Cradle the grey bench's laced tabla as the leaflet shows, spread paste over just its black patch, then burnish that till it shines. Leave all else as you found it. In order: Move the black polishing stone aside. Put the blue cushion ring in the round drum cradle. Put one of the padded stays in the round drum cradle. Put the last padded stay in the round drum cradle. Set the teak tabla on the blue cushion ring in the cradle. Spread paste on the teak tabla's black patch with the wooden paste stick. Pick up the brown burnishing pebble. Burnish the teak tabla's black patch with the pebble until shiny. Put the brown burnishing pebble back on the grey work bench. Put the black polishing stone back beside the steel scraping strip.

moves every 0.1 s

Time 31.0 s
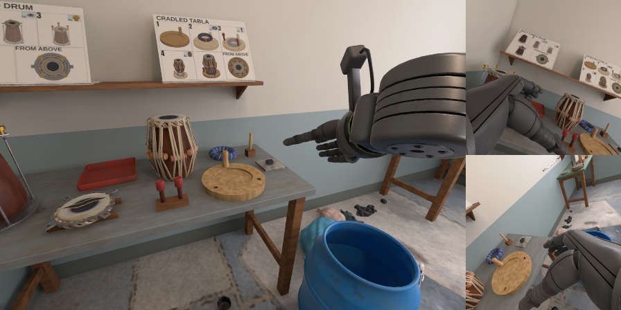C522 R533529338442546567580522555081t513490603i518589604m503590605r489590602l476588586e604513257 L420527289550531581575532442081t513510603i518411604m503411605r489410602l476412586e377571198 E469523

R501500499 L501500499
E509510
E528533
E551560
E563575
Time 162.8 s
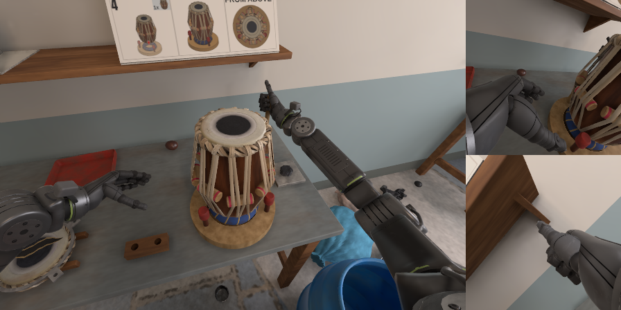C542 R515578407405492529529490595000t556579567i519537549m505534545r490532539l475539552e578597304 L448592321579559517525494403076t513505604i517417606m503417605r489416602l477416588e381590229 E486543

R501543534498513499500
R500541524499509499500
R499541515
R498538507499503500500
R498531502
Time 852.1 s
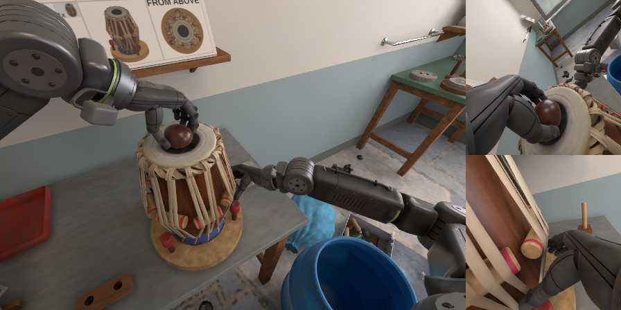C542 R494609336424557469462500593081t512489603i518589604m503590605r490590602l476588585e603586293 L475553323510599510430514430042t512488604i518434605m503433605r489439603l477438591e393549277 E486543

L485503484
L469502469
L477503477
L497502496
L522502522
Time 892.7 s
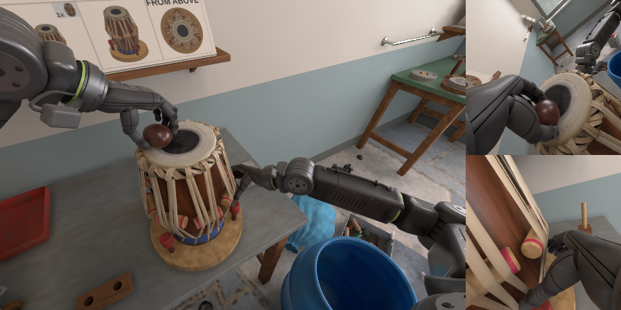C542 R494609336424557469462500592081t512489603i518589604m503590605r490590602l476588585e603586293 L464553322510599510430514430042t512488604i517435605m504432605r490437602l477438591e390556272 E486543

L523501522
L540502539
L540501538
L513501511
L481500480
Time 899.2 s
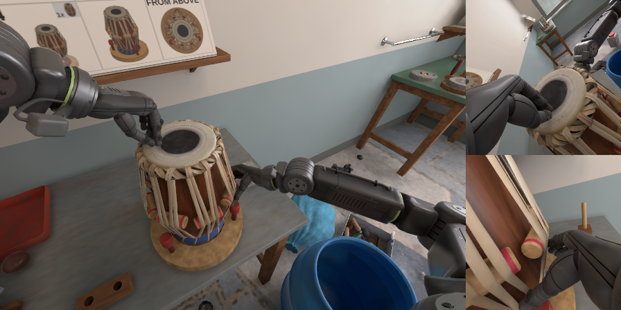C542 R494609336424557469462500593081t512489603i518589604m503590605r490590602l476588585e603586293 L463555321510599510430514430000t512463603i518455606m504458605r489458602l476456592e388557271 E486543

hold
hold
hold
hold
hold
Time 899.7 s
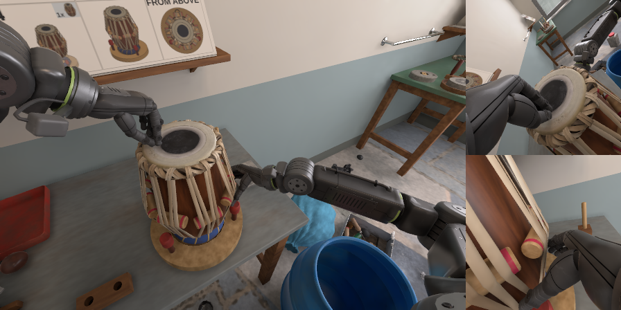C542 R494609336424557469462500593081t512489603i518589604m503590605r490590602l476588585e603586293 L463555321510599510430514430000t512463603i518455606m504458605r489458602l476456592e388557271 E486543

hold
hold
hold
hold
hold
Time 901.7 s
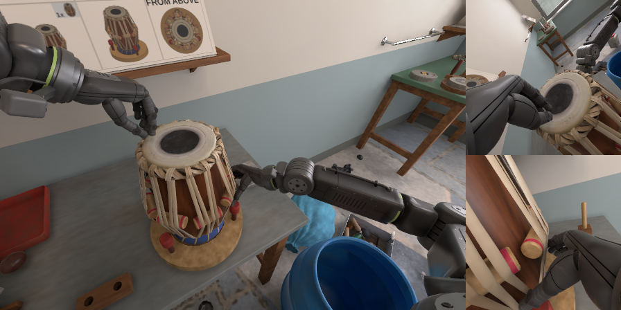C542 R494609336424557469462500592081t512489603i518589604m503590605r490590602l476588585e602587292 L460548320510599510429514431003t512468604i518451606m504453605r489453602l476451592e386549267 E486543

L449491488500502500500t500523500i500481499m500478500r500478500l500481501e472480451
L440497485500502500500t500521500i500481499m500478499r500483501l500479500e471485442
L438499484500502500500t500519500i499481500m500485501r500483500l500483498e476489443
L437502485500502500500t500516500i500485500m500484500r500485500l501487497e481495447
L438505485500502500500i500490500r500487499l501492497
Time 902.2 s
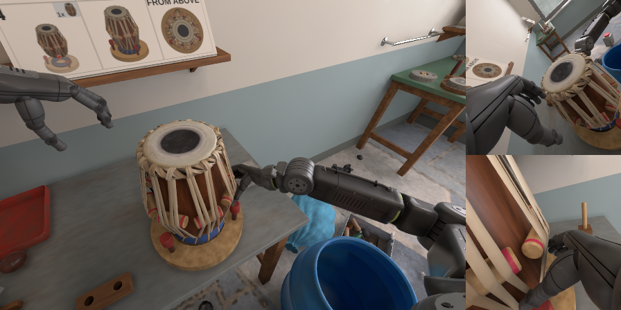C542 R494609336424557469462500592081t512489603i518589604m503590605r490590602l476588585e603587293 L439546315510599510428514432059t512497605i518424606m504426606r489427603l476424591e375542245 E486543

L439512486500502500500l500495498
L441519486499502500500
L444526486499502501500l500498499
L447531486499503501500
L450536487500503501500
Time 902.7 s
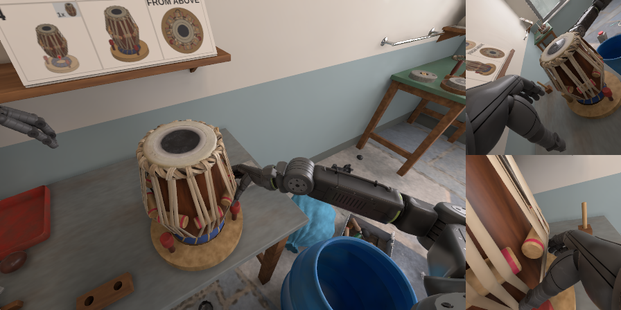C542 R494609336424557469462500593081t512489603i518589604m503590605r490590602l476588585e603587293 L411555309511599509425515435074t512504605i518417606m504418605r489417602l477417589e371548228 E486543

L452539488500503501500
L454542489
L456545489500502501500
L459547490500502501500
L461548490500503501500
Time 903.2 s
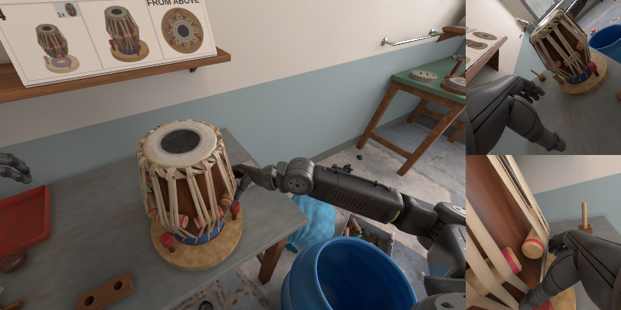C542 R494609336424557469462500593081t512489603i518589604m503590605r490590602l476588585e603587293 L391573304511599509423515438074t512504605i518417606m504418605r489417602l477417589e371552217 E486543

L462549490
L463550490499502501500
L463551490499502501500
L464551491500503501500
L464551491
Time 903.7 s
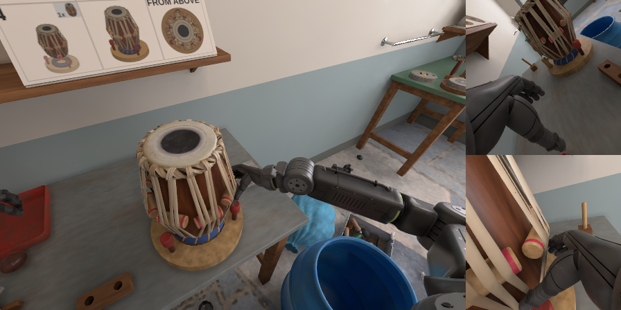C542 R494609336424557469462500593081t512489603i518589604m503590605r490590602l476588585e603587293 L376593301512599508421514441074t512504605i518417606m504418605r489417602l477417589e371554215 E486543

L464551491500502501500
L465549491500502501500
L468545492500502501500e499509520
L475536493e500509518
L482525495500501501500
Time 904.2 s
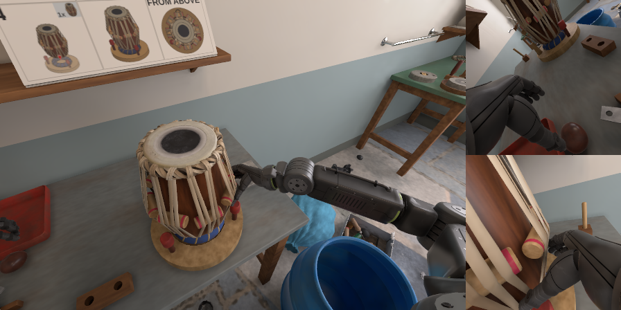C542 R494609336424557469462500593081t512489603i518589604m503590605r490590602l476588585e603587293 L360616297512599508419515444074t512504605i518417606m504418605r489417602l477417589e371559221 E486543

L491514497
L496505498
hold
hold
hold
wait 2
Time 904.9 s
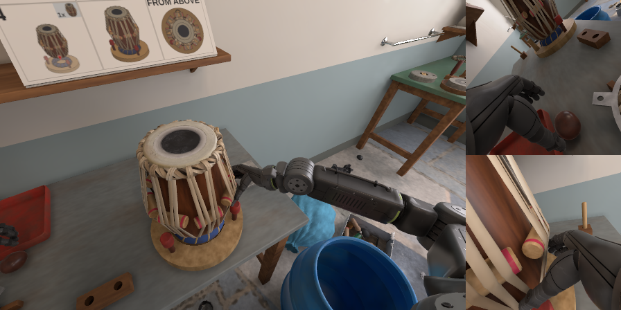C542 R494609336424557469462500592081t512489603i518589604m503590605r490590602l476588585e603587293 L357620296512599508418514444074t512504605i518417606m504418605r489417602l477417589e371560223 E486543

L502499500
hold
hold
L501499500
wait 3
L502507499t500499500r500502500l500501501
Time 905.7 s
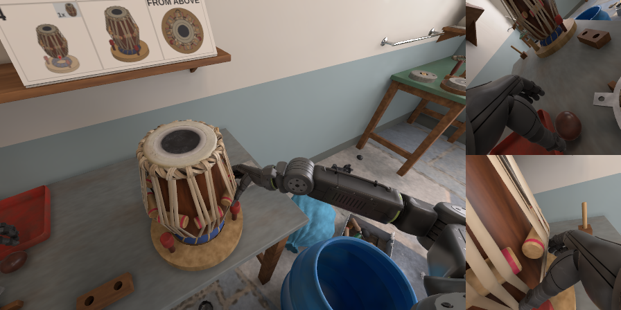C542 R494609336424557469462500592081t512489603i518589604m503590605r490590602l476588585e603587293 L357620296512599508418514444074t512504605i518417606m504418605r489417602l477417589e371560223 E486543

L503515499t500492501i500503501m500502500r500504500l500503501
L504524498t500498500i500501500r500503500l500502501
L504527498t500496501i500502500m500501500r500503500l500501501
L504525498t501485501i500508501m500504500
L503521499t500500499i500502500m500502500
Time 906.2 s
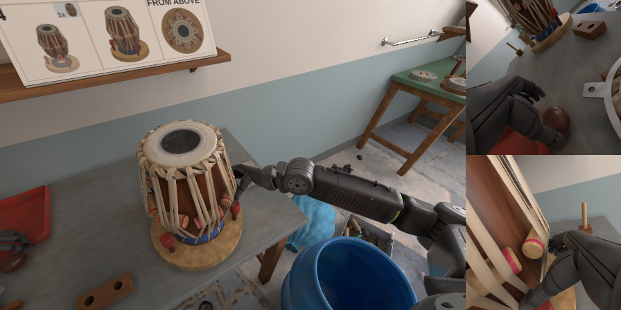C542 R494609336424557469462500593081t512489603i518589604m503590605r490590602l476588585e603587293 L359630296512599508418514444060t513494606i518422606m504421605r489421602l477420590e372563225 E486543

L502517499t500495500i500502500m500502500
L501515499t500486499i500507500m500505500r500504500l500503501
L501509499t500505499i500499499m499500500r500500501l500500501
Lt500508499m500499500r500499500
Li500495499
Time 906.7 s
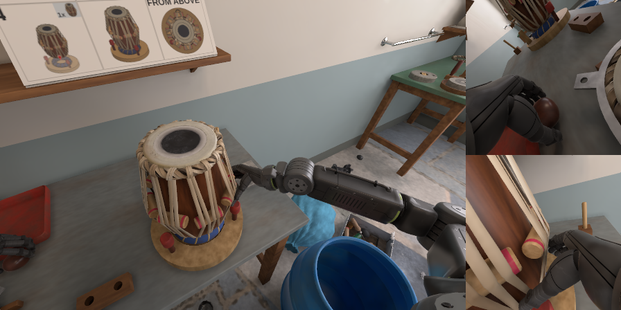C542 R494609336424557469462500592081t512489603i518589604m503590605r490590602l476588585e603587293 L359635296512599508418514444062t513497605i518423605m503422605r489421602l477421590e372566227 E486543

hold
Lt500501500
hold
hold
hold
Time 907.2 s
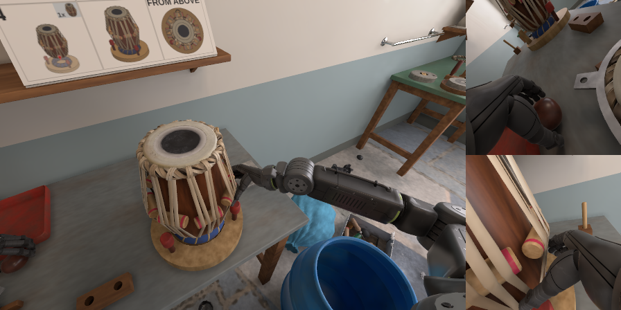C542 R494609336424557469462500593081t512489603i518589604m503590605r490590602l476588585e603587293 L359635296512599508418514444066t513500605i518421605m504421605r489421602l477421590e372566227 E486543

hold
hold
hold
hold
hold
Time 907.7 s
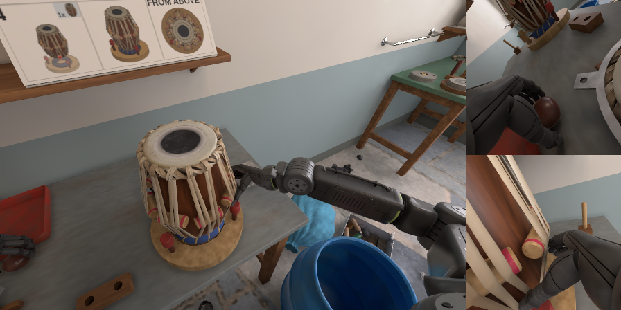C542 R494609336424557469462500592081t512489603i518589604m503590605r490590602l476588585e603587293 L359635296512599508418514444066t513500605i518421605m504421605r489421602l477421590e372566227 E486543

hold
hold
hold
hold
hold
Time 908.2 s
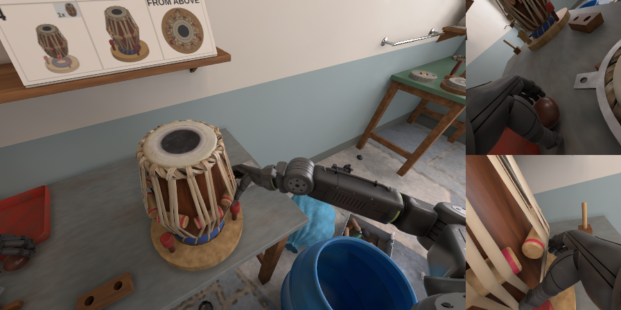C542 R494609336424557469462500592081t512489603i518589604m503590605r490590602l476588585e603587293 L359635296512599508418514444066t513500605i518421605m504421605r489421602l477421590e372566227 E486543

hold
hold
L503499500i500502500m500502500r500502500l500501500
L504499501t500497500m500501500r500506500l500504501
L504499501t501485501i500508501m500504500
Lt500496500i500504500m500504500l500503500
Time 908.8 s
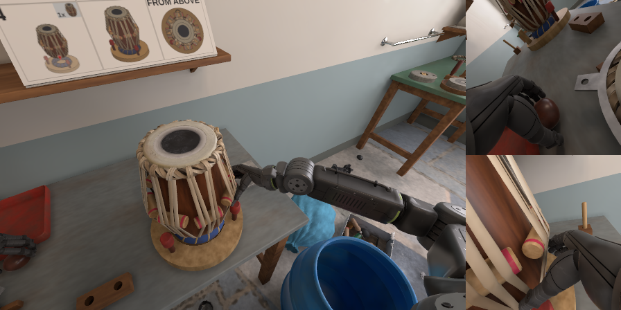C542 R494609336424557469462500592081t512489603i518589604m503590605r490590602l476588585e603587293 L359635296512599508418514444060t513496605i518424605m504423605r489425602l478427592e372566227 E486543

Lt500498500i500504500m500505500r500505500l499502499
Lt499501499i500503499m500505500r500505500l499501499
Li500504500m500505500r500505500
Lt500498500i500505500m500505500r500505500l500503499
Lt500496500i500505500m500505500r500505500l500505500
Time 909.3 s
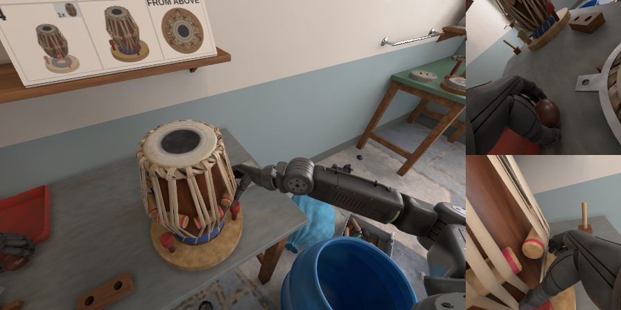C542 R494609336424557469462500592081t512489603i518589604m503590605r490590602l476588585e603587293 L360635296512599508418514444049t512492605i518431605m504430605r489432602l477430592e372566227 E486543

Lt500496500i500505500m499500500r500505500l500505500
Lt500501500i500505500m500499500r500505500l500506500
Lt501489499i500505499m500504499r500502500l500502500
Lt502476496i500511498m500508499
Lt503465491i499516497m500510498r500504499
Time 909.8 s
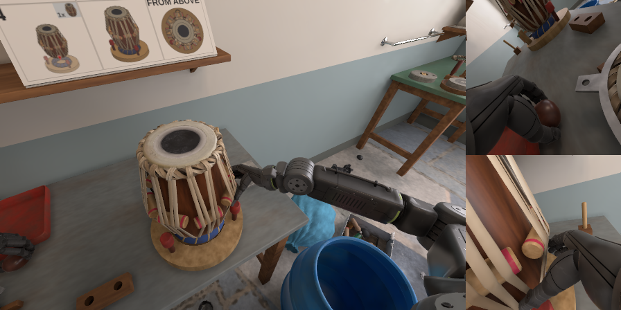C542 R494609336424557469462500593081t512489603i518589604m503590605r490590602l476588585e603587293 L360635296512599508418514444045t513490605i518434605m503431605r489437602l477437592e372566227 E486543

Lt502468491
Lt502467490i499519496m501513497l500502500
Li499520496r501505499
L501499500t501468491
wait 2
L501497499
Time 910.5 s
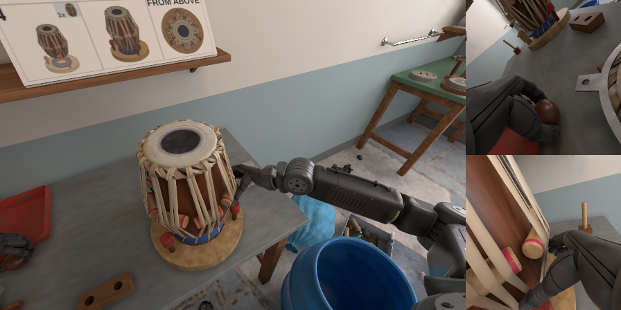C542 R494609336424557469462500593081t512489603i518589604m503590605r490590602l476588585e603587293 L360635296512599508418514444043t513488605i518434605m503431605r489437602l477438592e372566227 E486543

L501495499
L501493499
L501492499
L501492500
L501493500
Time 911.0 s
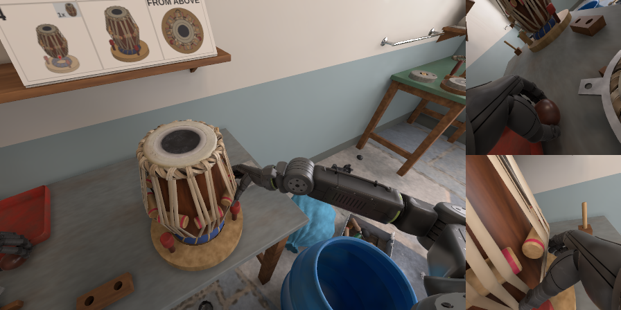C542 R494609336424557469462500592081t512489603i518589604m503590605r490590602l476588585e603587293 L360633296512599508418514444043t513488605i518434605m503431605r489437602l477438592e372565226 E486543

L501494500
hold
hold
Lt500468490
hold
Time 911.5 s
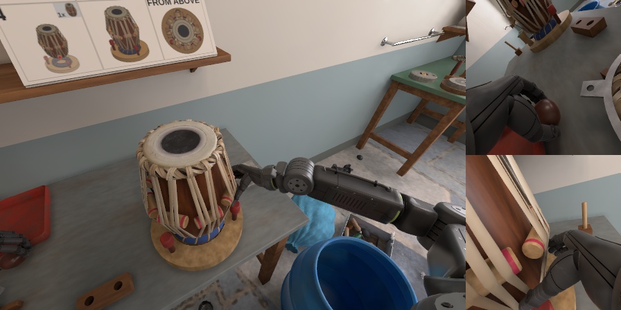C542 R494609336424557469462500592081t512489603i518589604m503590605r490590602l476588585e603587293 L360632296512599508418514444043t513488605i518434605m503431605r489437602l477438592e372564225 E486543

Rt501500500 L501497499
L501489499
L501479499
L503468500
L507462501
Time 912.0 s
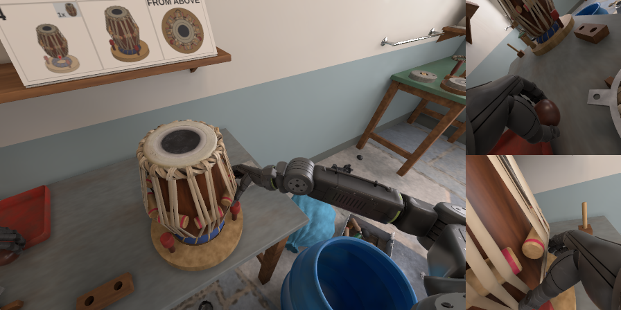C542 R494609336424557469462500592081t513489603i518589604m503590605r490590602l476588585e603587293 L360625297511599508418514444043t512489604i517435605m503431605r489437602l477438592e372562223 E486543

L514458503500496500500
Rt501501500 L521457505500493500500
L528455507500490500500
L533453508500489500500
L535451508500489500500
